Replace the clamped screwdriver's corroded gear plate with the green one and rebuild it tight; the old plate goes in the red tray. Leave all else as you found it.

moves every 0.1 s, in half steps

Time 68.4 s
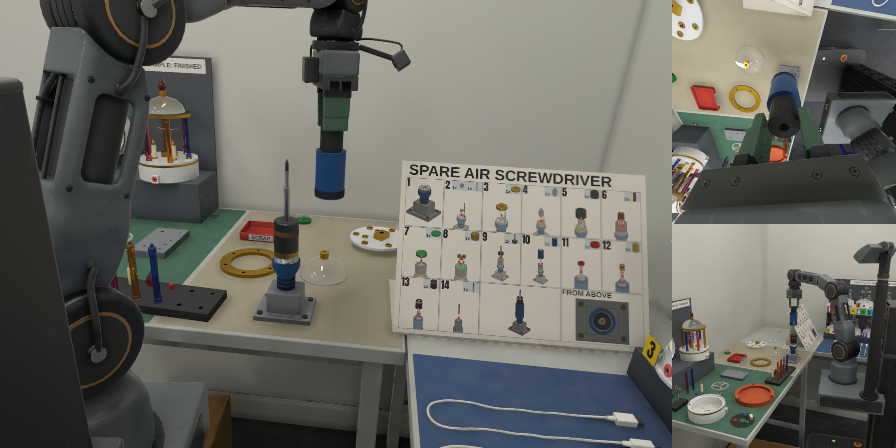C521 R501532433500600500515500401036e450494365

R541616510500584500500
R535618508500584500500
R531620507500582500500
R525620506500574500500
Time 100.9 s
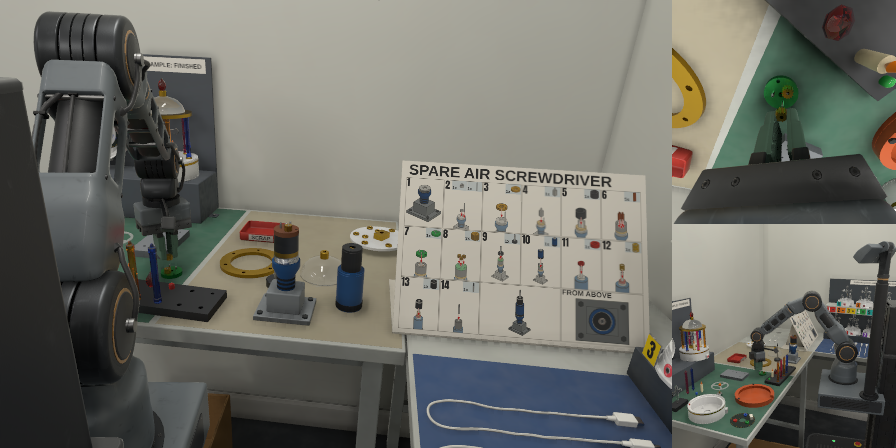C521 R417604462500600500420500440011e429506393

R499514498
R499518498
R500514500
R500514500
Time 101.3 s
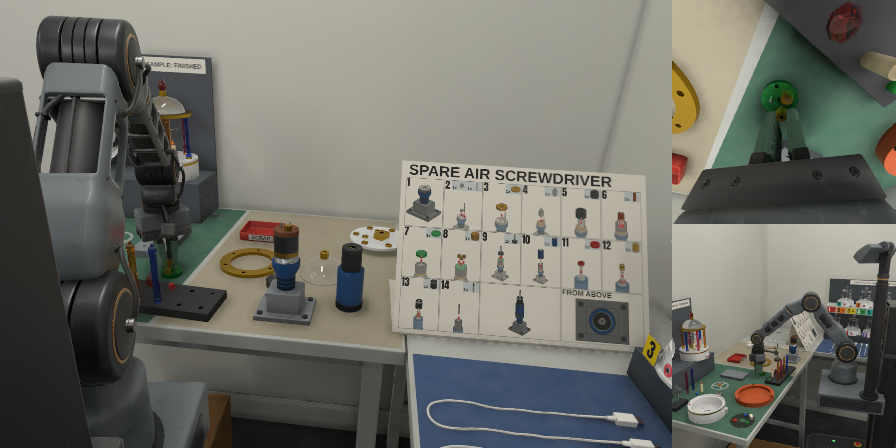C521 R417607462500600500420500440011e429507394

R500514500
R500512500
R500508500
hold
hold
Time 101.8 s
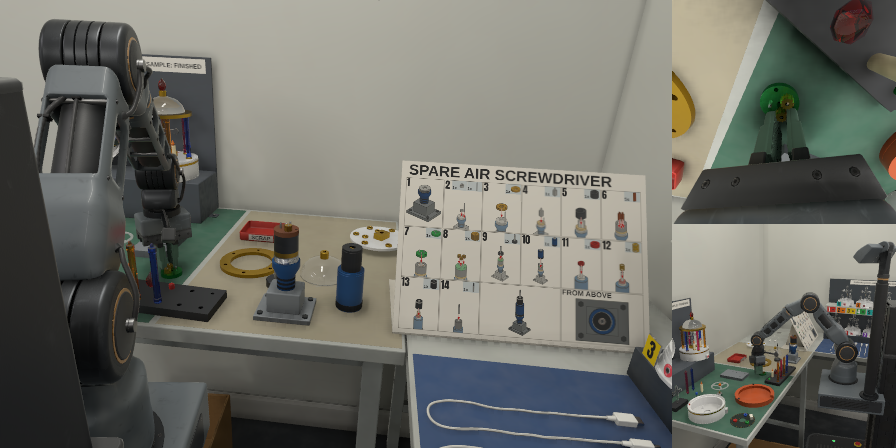C521 R417609462500600500420500440011e428508396

R500502500500500500510
R500502500500500500508
hold
hold
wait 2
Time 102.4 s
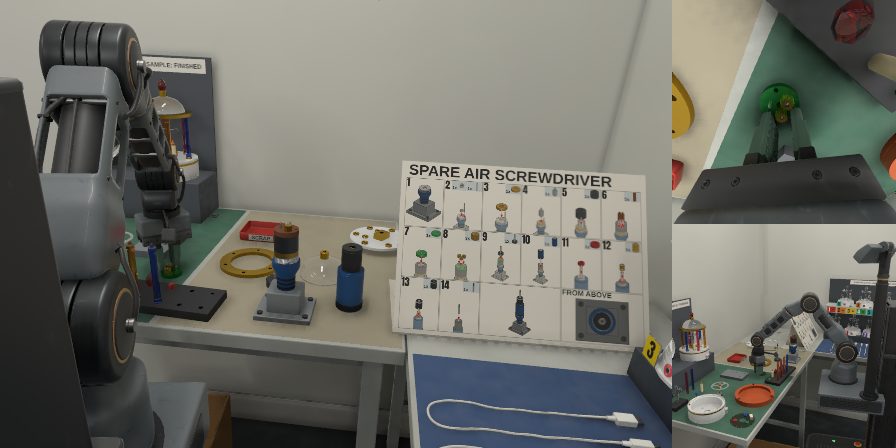C521 R417609462500600500420500440019e428508396

R500492500
R500480500
R505456497502506500500
R514432491502516500500
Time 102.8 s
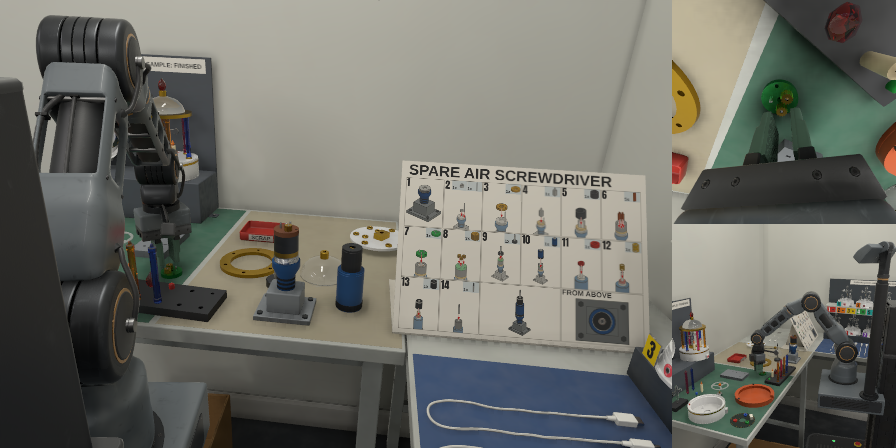C521 R417605462500600500419500441019e429506393

R531418483500538500500
R547416474500564500500
R552428469500582502500
R552442469500590502500
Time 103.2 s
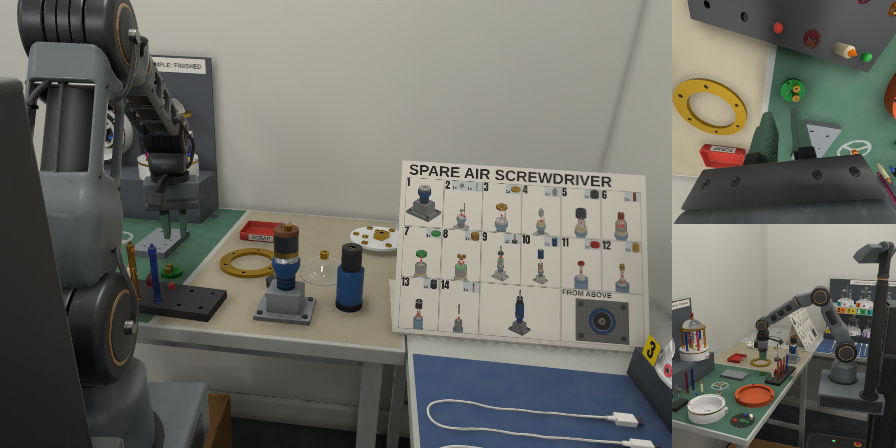C521 R426588457500600501402500478019e433498382

R550456471498592500500
R550462471498592500500
R550464471500594500500
R552466471500594500500
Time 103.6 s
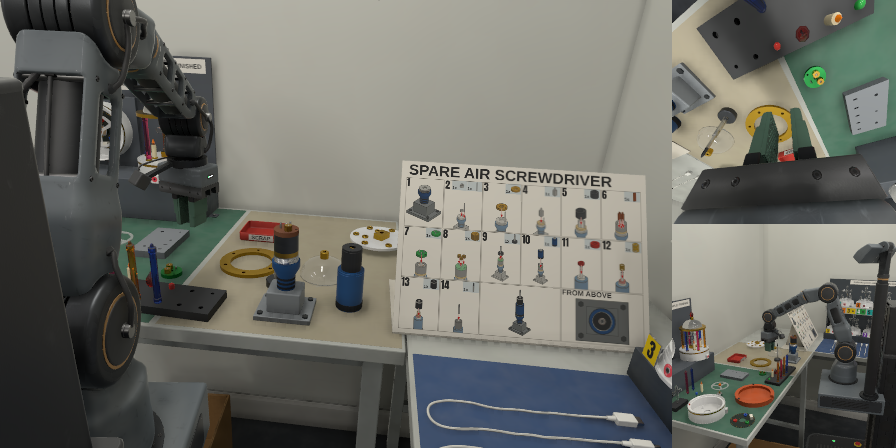C521 R436580451500600501410499544019e437495373

R552468469498592500500
R553470467498592500500
R555470468500594500500
R555472468500594500500
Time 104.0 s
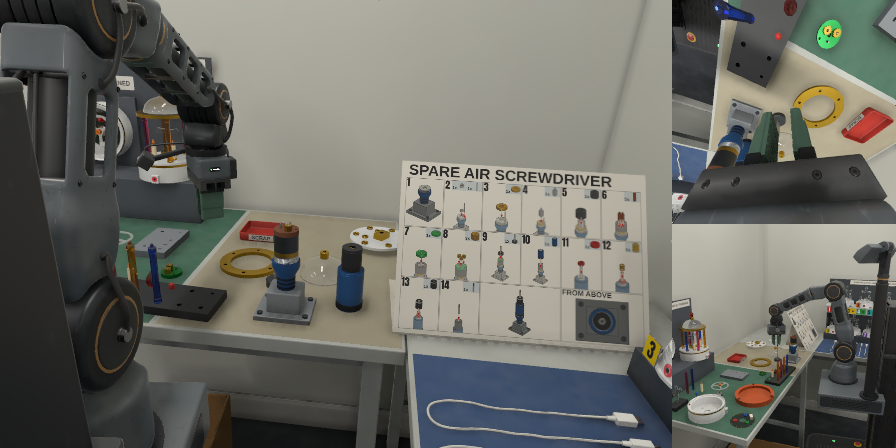C521 R447573444500600500457500590019e439492365

R555476468500592500500
R557476468500592500500
R557478468500592500500
R557480466498592500500
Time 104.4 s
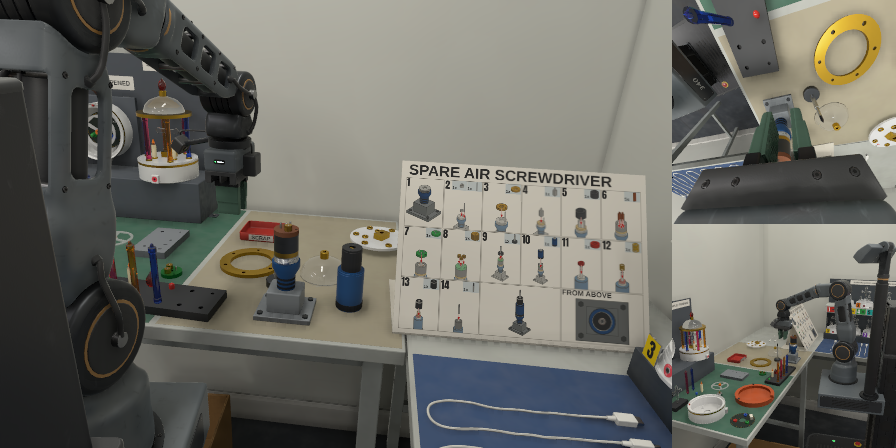C521 R459568437499600501523499597019e440491359

R560482465498592500500
R564482462500592500500
R574486458500586498500
R586492450499576498500
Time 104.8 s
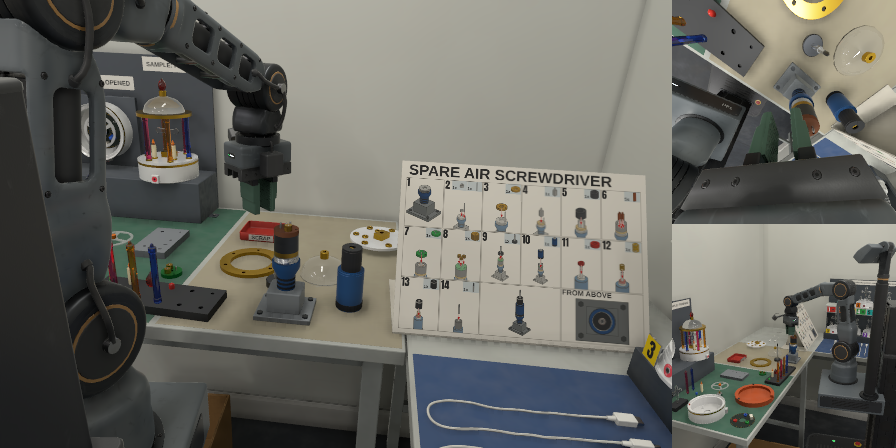C521 R473564429500600501577500564019e440491355

R578506455498554500500
R552524469500528500500
R526532486
R509530496
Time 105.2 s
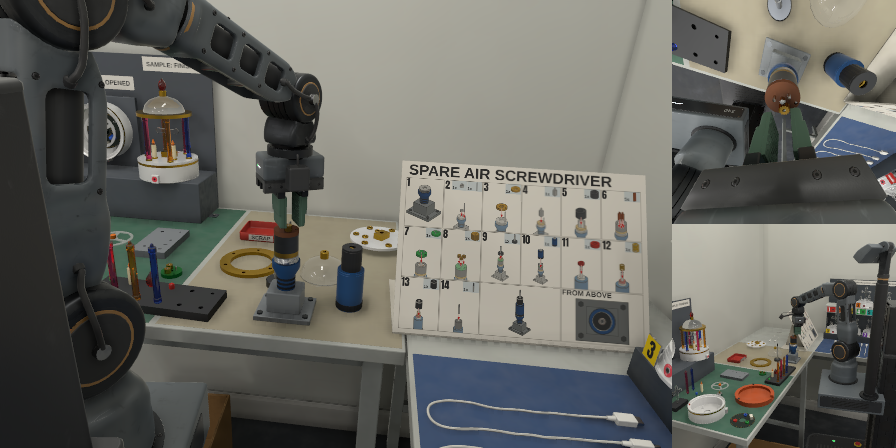C521 R485568422500600500591500541019e441491354

R502520499500498500481
R500510500
hold
hold
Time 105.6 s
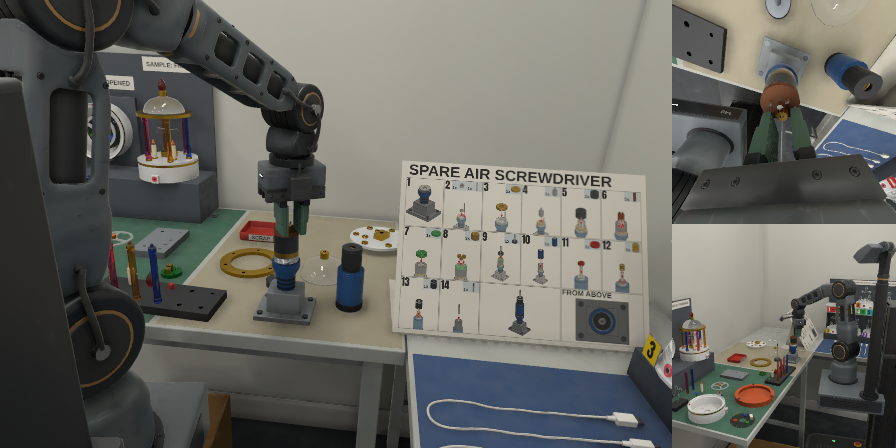C521 R485571422500600500591500542018e442491355

hold
hold
hold
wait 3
R500488500
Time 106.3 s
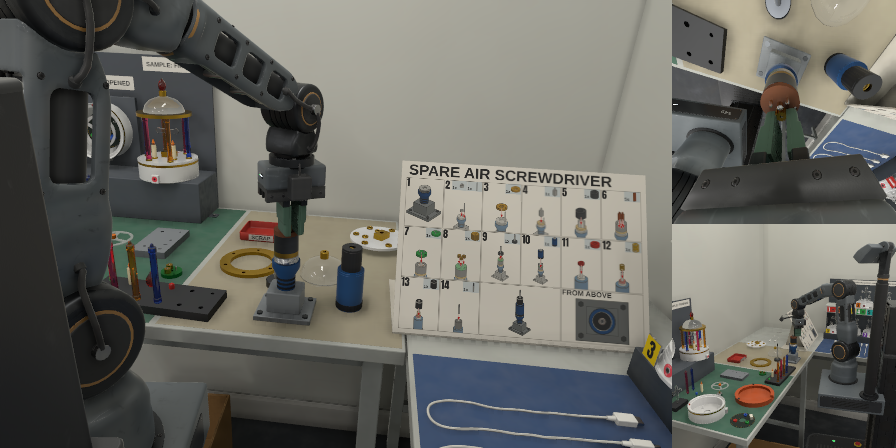C521 R485570422500600500591500542010e442491355

R498474501
R481470510
R462476524500494500500
R435492540500480500500
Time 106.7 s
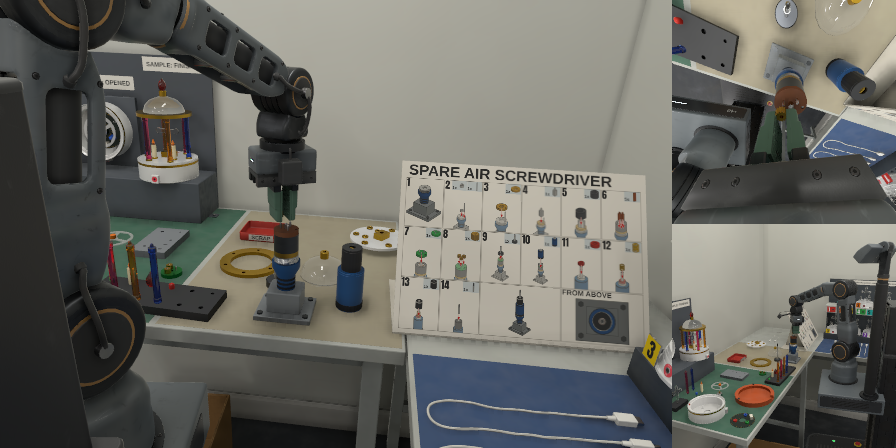C521 R480565426500600500589500545010e441491354

R414508552500466500500
R404522560500450500500
R401532561500438500500
R401540561500432500500
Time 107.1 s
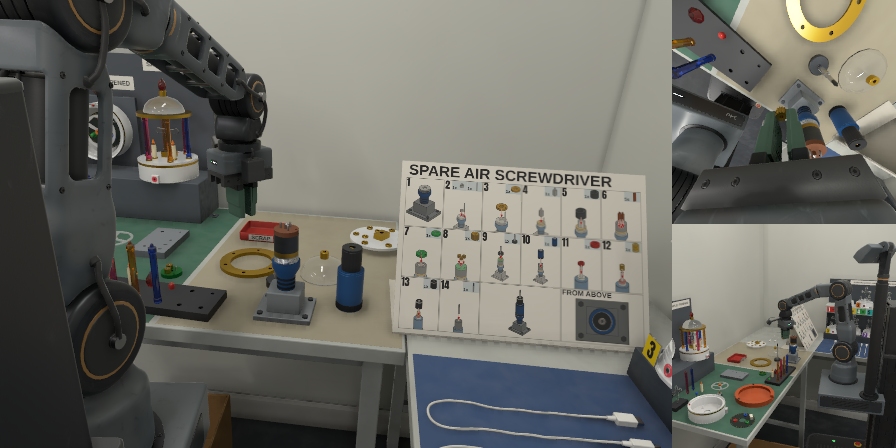C521 R460570438501600500567500575010e440491359

R404546560500432502500
R407552556501430502500
R411558555501430502500
R416566552502432500500
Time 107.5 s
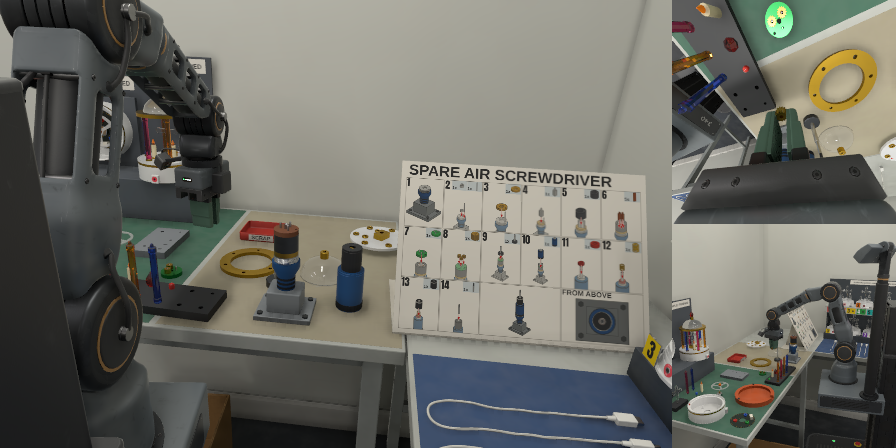C521 R441581449500600500523500597010e438494371

R421576549500436500500
R433584542500448500500
R447586533501464502500
R466574521501478502500
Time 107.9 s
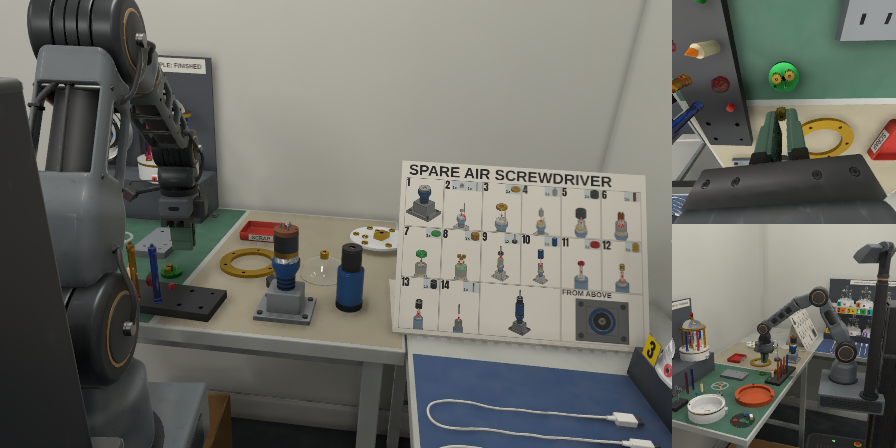C521 R427598457500600500490500599010e434500385

R485554511
R495530503
R500512500
hold
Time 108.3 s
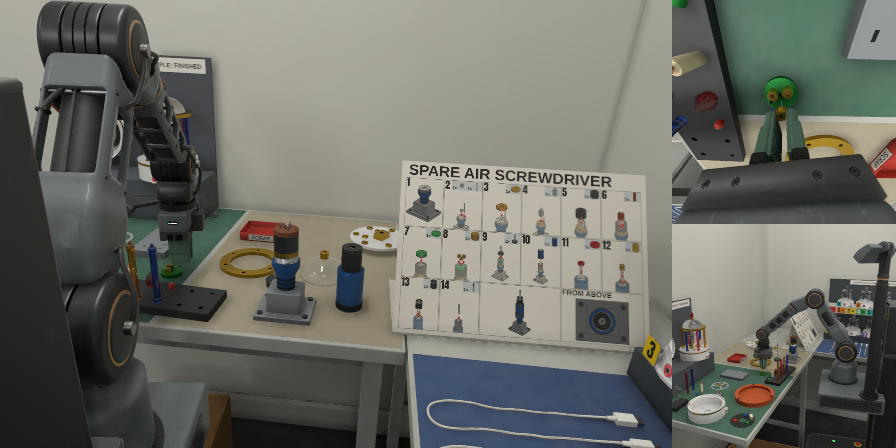C521 R426603458500600500488500599010e433503390

R502502500
hold
hold
hold
R500506500
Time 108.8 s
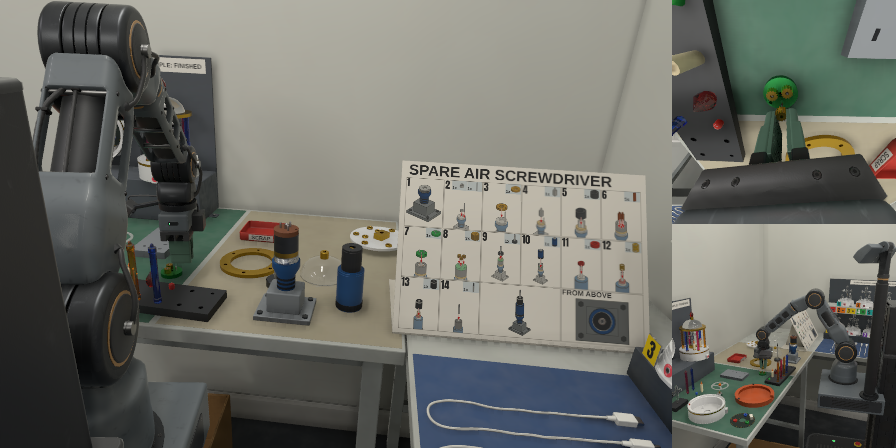C521 R426604458500600500488500599010e433503390

R500514500
R500518500
R500516500
R500514500
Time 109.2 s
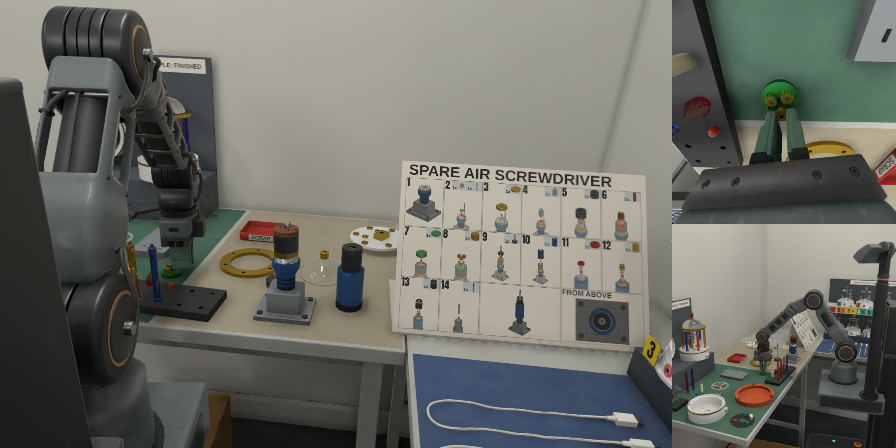C521 R426607458500600500488500599010e433504391

R500514500
R500510500
R500506500
hold
R500502500
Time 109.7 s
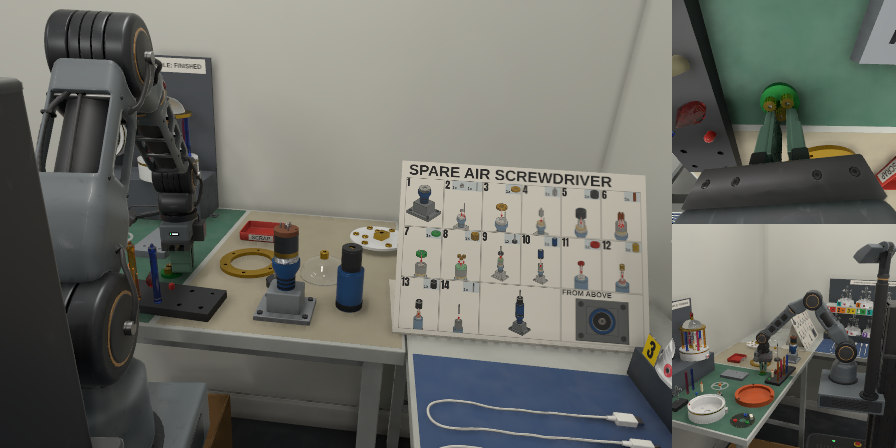C521 R426609458500600500488500599010e433505393

hold
hold
R500502500500500500510
R500502500500500500509
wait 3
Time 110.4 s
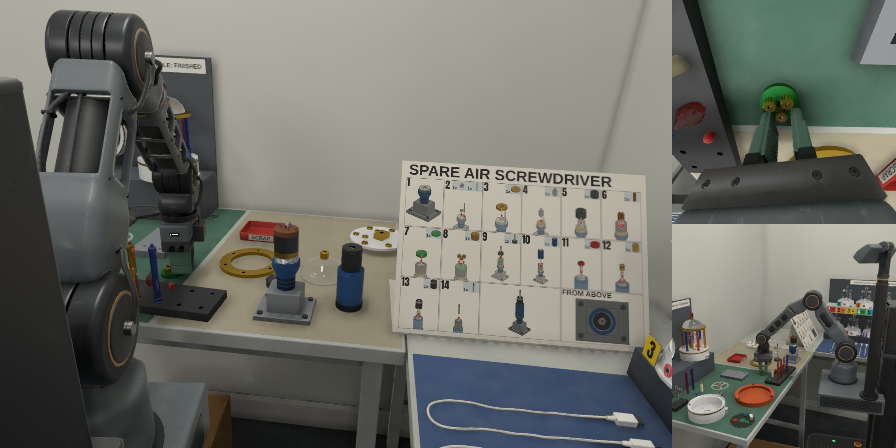C521 R426609458500600500488500599019e433505393

hold
R500494500
R502480500
R512460494500502500534
R528440484500504502500
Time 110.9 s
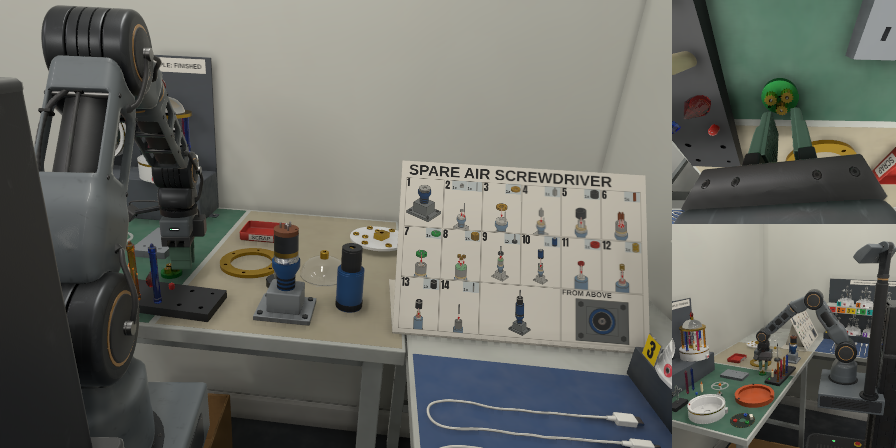C521 R427605458500600500488500599019e433503390

R550426471499510506500
R568420463500520510500
R580420455499528514500
R585422454500530518500
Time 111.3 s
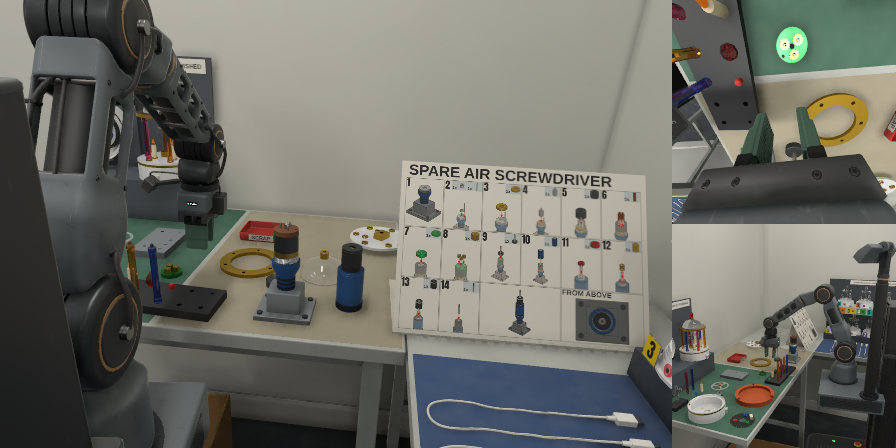C521 R440589450493600501501499600036e439496377

R585426452502532519500
R588430451502534519500
R590432451502534519500
R593434452504532517500
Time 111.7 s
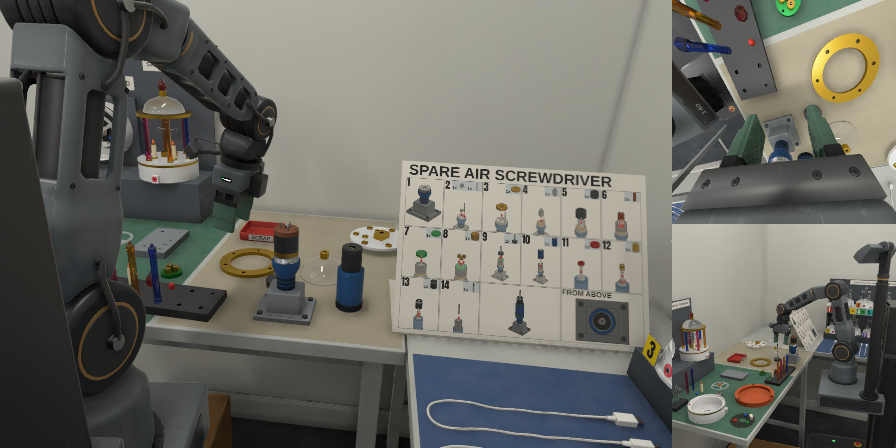C521 R459574440479598506525500597053e443492364

R593442452505528515500
R591452452504522511500
R577470461503514507500
R552492473
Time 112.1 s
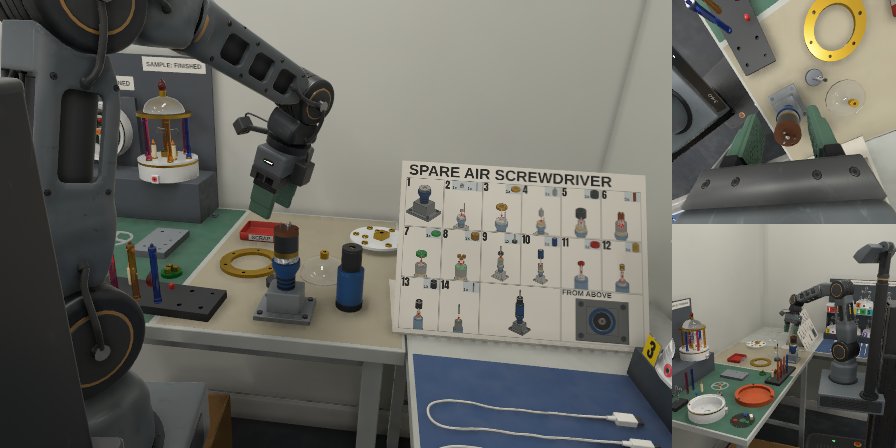C521 R477564431472595513540499592053e444491358

R528508484
R512510494498500500500
R504506499
hold
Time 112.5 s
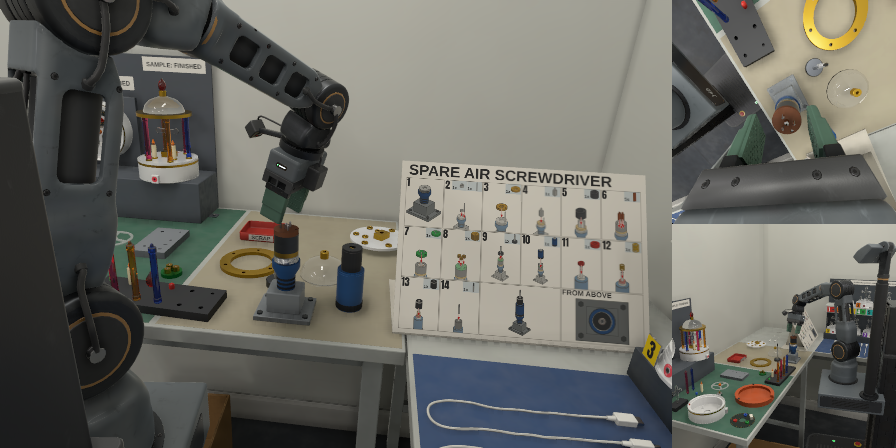C521 R480565429472595513541500591053e445492358

hold
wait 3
R498506501
R498514501
R498522501
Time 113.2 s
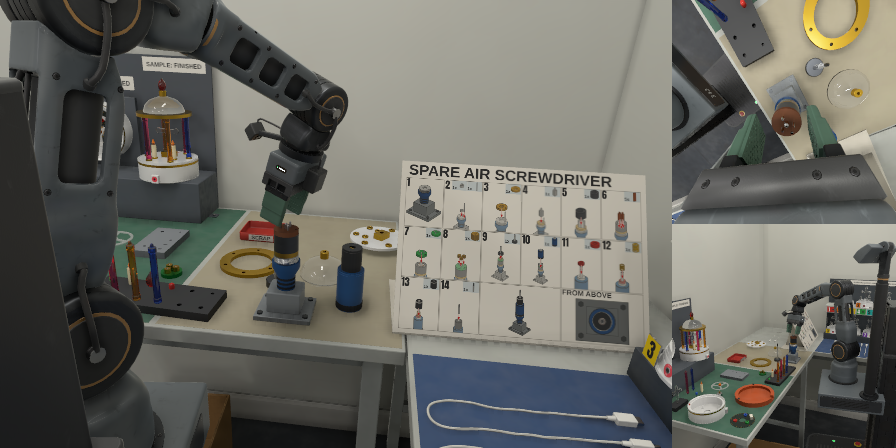C521 R480566429472595513541500591053e445492359

R498524501
R495520503
R498514501
R498510501
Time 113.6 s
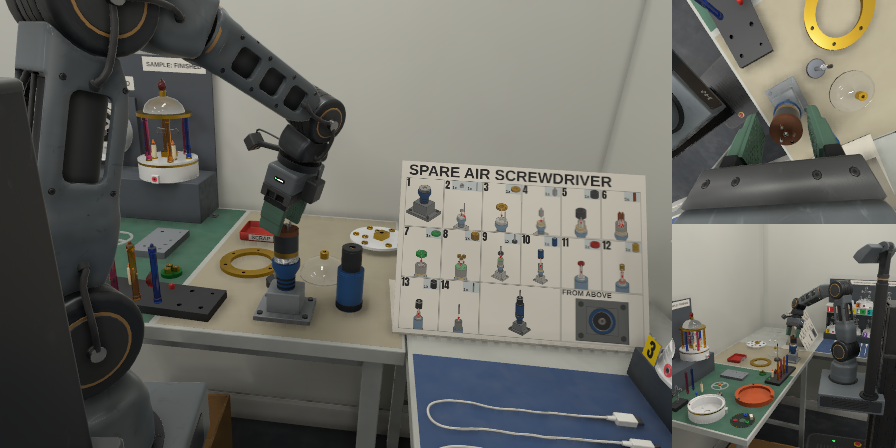C521 R480571429472595513541500591053e446492360

hold
R500502500
hold
R500500500500500500472
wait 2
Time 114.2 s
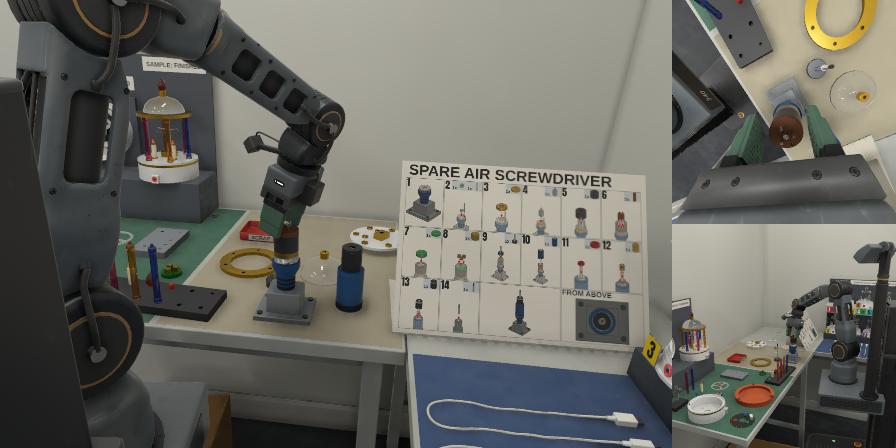C521 R479571429472595513541500591053e446492360

hold
hold
hold
hold
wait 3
